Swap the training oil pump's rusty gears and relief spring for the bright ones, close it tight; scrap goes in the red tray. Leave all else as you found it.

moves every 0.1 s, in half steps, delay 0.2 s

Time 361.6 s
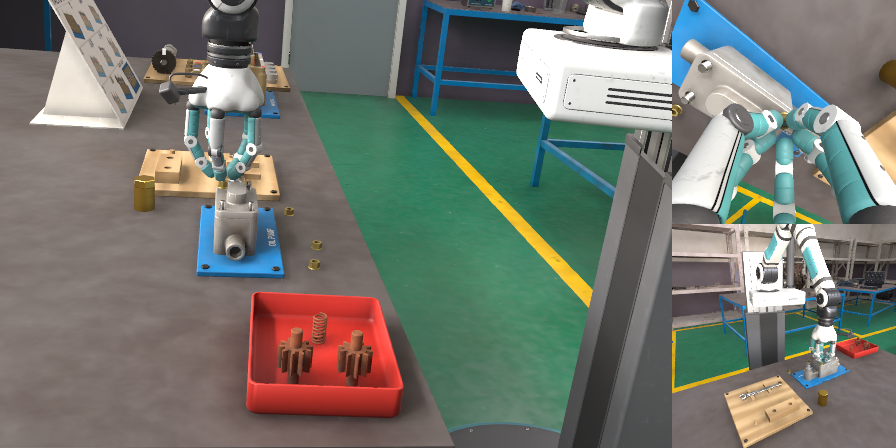C520 R465580524500600500502500600015t500484647i516495647m509513646r491513647l485495647e533440533

R503498501500398500500
R501500502499398498500
R501500502499396498500
R501498502500396500500
R503498501500398500500
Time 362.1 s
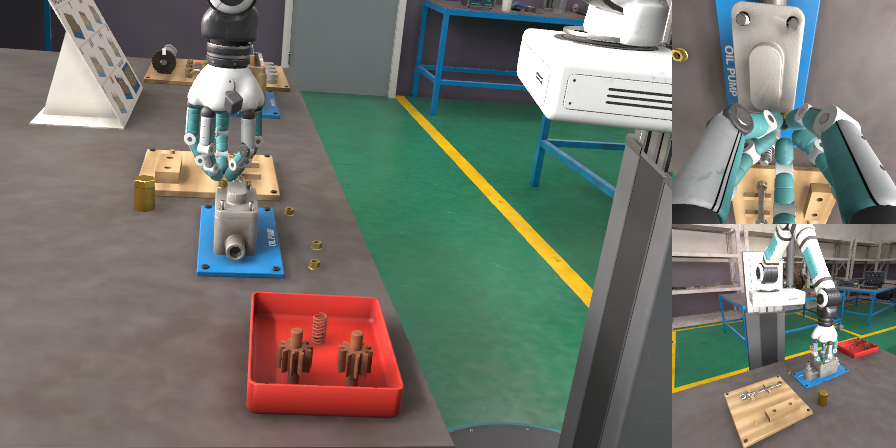C520 R465580524500600500419500559016t500484647i516495647m509513646r491513647l485495647e533441533

R503498501500398500500
R503498501500398500500
R503498501500396500500
R503498501500396500500
R501498502500398500500
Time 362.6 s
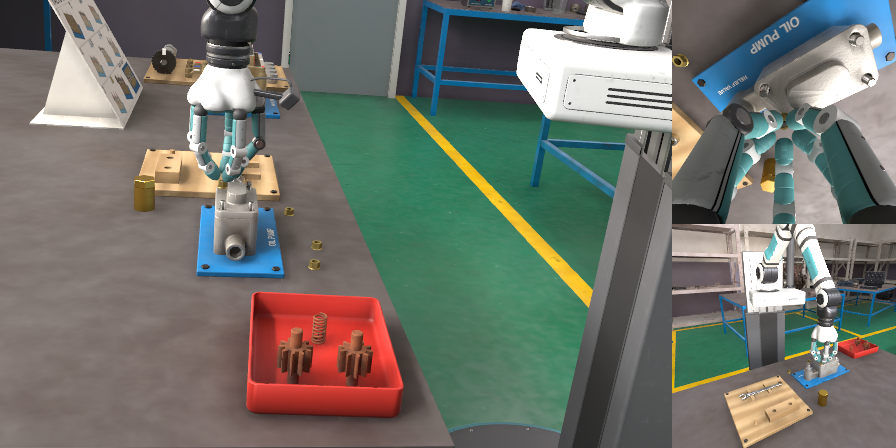C520 R465580524500600500406500466016t500484647i516495647m509513646r491513647l485495647e532441533

R500498500500398500500
R503500501500398500500
R503500501500398500500
R503498501500396500500
R503498501498396501500
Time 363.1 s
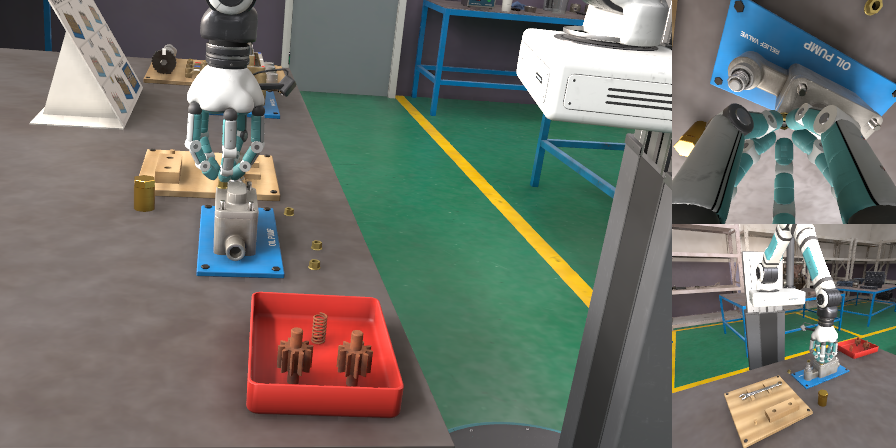C520 R465580524500600500475500403016t500484647i516495647m509513646r491513647l485495647e532441533

R503498501498398501500
R503498501500398500500
R503498501501396502500
R503498501500396500500
R503498503500418500500
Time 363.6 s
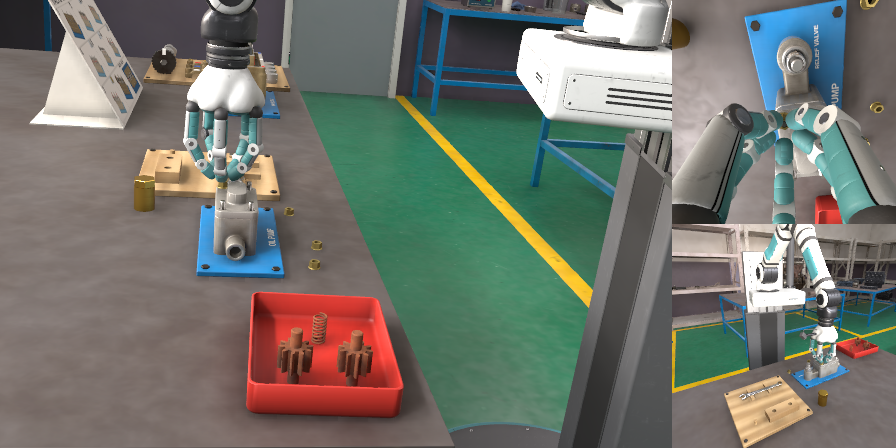C520 R465580524500600500566500425016t500484647i516495647m509513646r491513647l485495647e532441533

R501498502500458500500
hold
R503498501
hold
R503504501t500503500i496501500m498498500r502497500l503501500
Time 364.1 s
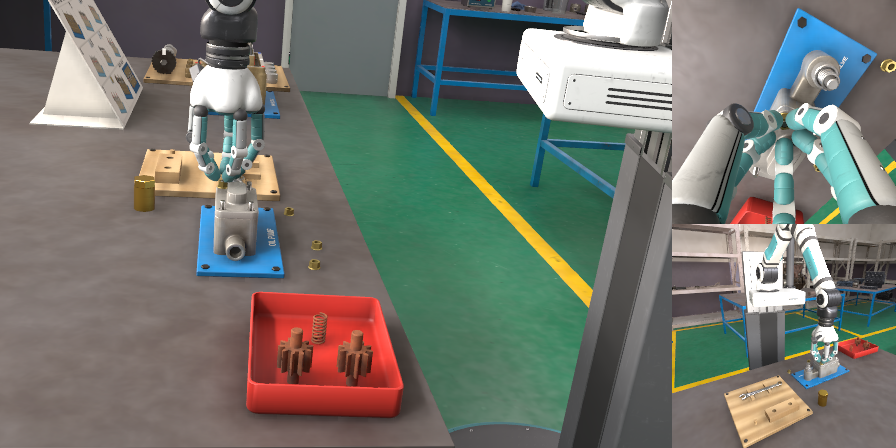C520 R465580524500600500593500464016t500484647i516495647m509513646r491513647l485495647e532441533

R501516502t500505500i494501500m497496500r503496500l505501500
R501520502t500505500r503496500
R503512503500504500500t500505500i494502499m497496500r502497500l505501500
R505508502500524500500t500500499i499500499m500499500r499501501l506502500
R504508500500562500500t500502499i497501499m499498499r501500500l503501499
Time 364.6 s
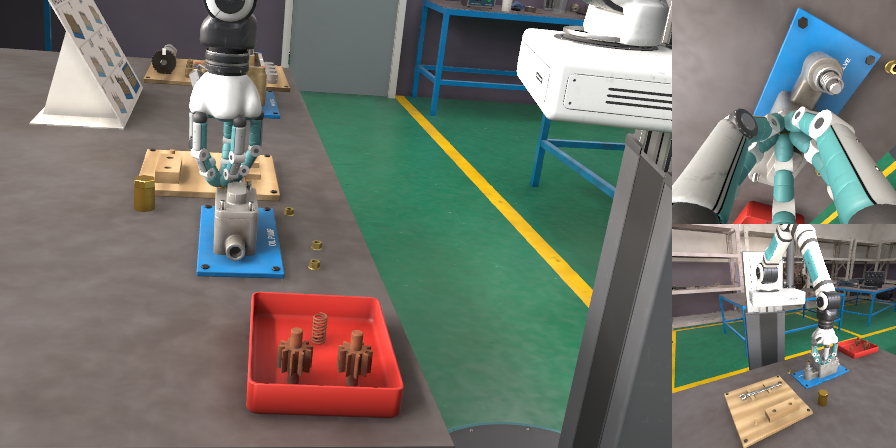C520 R465582524500600500593500463008t500488647i512496648m508511647r494508646l488496647e531442533

R503508501500590500500t500507496i490503494m494492494r505493495l509503494
R503508501500602500500
R504508500500604500500i489504494
R504508500500604500500l505501496
R504508500500604500500m494495496r503494497l506502496
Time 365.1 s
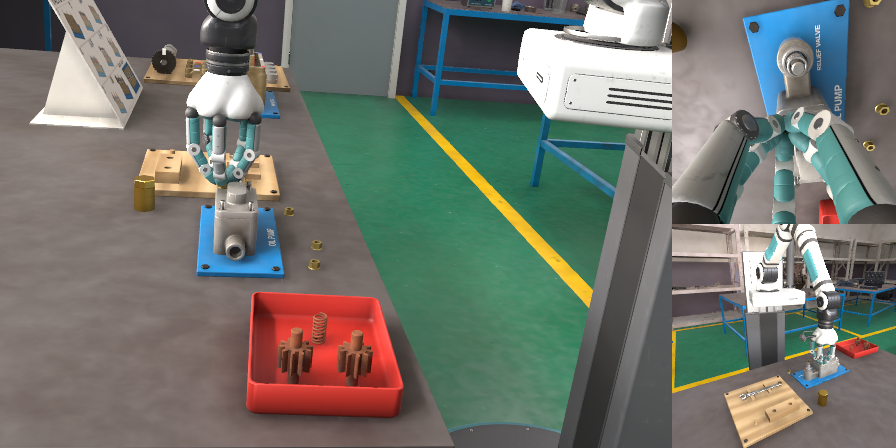C520 R465582524500600500548500412005t500490646i512496647m508509647r495508645l491497646e531442533

R503510501500604500500
R503510501498604501500
R503508501498604501500i491505495m494495496r503495497
R503508501499604498500
R503508501499604498500
